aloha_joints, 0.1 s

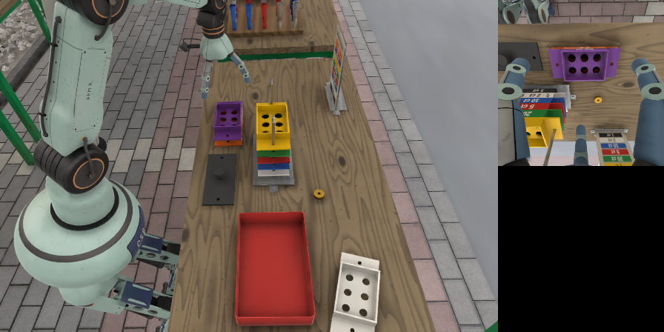R joints -55 13 99 -11 61 0, 273 373 195, 1 0 -100, 51 86 0, 142, tips 0 -82 147, 71 40 147, -71 41 146. Torso joints 157. Base. Camera 406 -568 823, -5 68 -73, 100 1 -5
[-0.954, 0.230, 1.730, -0.187, 1.069, -0.006, 1.00, 0.000, -0.082, 0.147, 0.071, 0.040, 0.147, -0.071, 0.041, 0.146, 0.157, 0.000, 0.000, 0.000]

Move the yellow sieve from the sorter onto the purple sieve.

[-0.906, 0.175, 1.661, -0.171, 1.188, -0.079, 1.00, 0.000, -0.082, 0.147, 0.071, 0.041, 0.147, -0.071, 0.041, 0.146, 0.157, 0.000, 0.000, 0.000]
